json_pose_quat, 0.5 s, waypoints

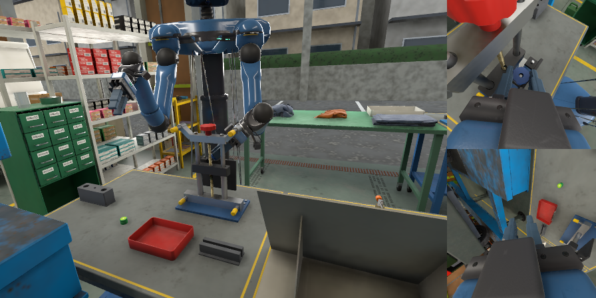R 622 -263 1122, 73 -6 -68, -68 6 -73, 22. L 571 64 937, 12 -77 -62, -99 -12 -5, 34. Base. Camera 1414 147 1231, -95 -6 -31, -5 100 -4
{"right": {"position": [0.622, -0.263, 1.122], "rotation": [0.270, -0.621, 0.676, -0.292], "gripper": 0.022}, "left": {"position": [0.571, 0.064, 0.937], "rotation": [0.272, 0.667, -0.605, 0.339], "gripper": 0.034}, "base": [0.000, 0.000, 0.000]}

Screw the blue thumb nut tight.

{"right": {"position": [0.621, -0.263, 1.122]}, "left": {"position": [0.570, 0.063, 0.938], "rotation": [0.268, 0.678, -0.593, 0.343], "gripper": 0.049}}
